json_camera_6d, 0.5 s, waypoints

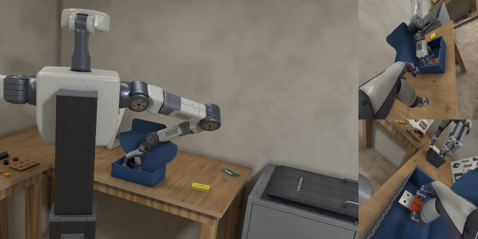R -239 264 1872, -10 96 26, -92 -19 34, 36, tips 15 20 124, 24 71 125, 6 71 125, -11 43 56, -22 42 50. L -414 136 1864, 10 95 30, -97 16 -17, 70, tips 15 -5 125, 24 -89 125, 6 -89 125, -10 -40 66, -21 -39 60. Base. Camera 1630, 10 -96 -26
{"right": {"position": [-0.239, 0.264, 1.872], "rotation": [-0.376, 0.204, -0.904, -0.921, -0.188, 0.341], "gripper": 0.036, "thumb": [0.015, 0.020, 0.124], "index": [0.024, 0.071, 0.125], "middle": [0.006, 0.071, 0.125], "ring": [-0.011, 0.043, 0.056], "little": [-0.022, 0.042, 0.050]}, "left": {"position": [-0.414, 0.136, 1.864], "rotation": [0.206, 0.277, -0.938, -0.973, 0.158, -0.167], "gripper": 0.070, "thumb": [0.015, -0.005, 0.125], "index": [0.024, -0.089, 0.125], "middle": [0.006, -0.089, 0.125], "ring": [-0.010, -0.040, 0.066], "little": [-0.021, -0.039, 0.060]}, "base": [0.000, 0.000, 0.000]}

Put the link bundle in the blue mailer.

{"right": {"position": [-0.238, 0.267, 1.872], "rotation": [-0.376, 0.206, -0.903, -0.921, -0.188, 0.341], "gripper": 0.055, "thumb": [0.015, 0.011, 0.125], "index": [0.024, 0.082, 0.125], "middle": [0.006, 0.082, 0.126], "ring": [-0.011, 0.042, 0.059], "little": [-0.022, 0.041, 0.052]}, "left": {"position": [-0.415, 0.136, 1.864], "rotation": [0.206, 0.278, -0.938, -0.973, 0.158, -0.167], "gripper": 0.070, "thumb": [0.015, -0.005, 0.125], "index": [0.024, -0.090, 0.125], "middle": [0.006, -0.089, 0.125], "ring": [-0.010, -0.041, 0.065], "little": [-0.021, -0.039, 0.060]}, "base": [0.000, 0.000, 0.000]}
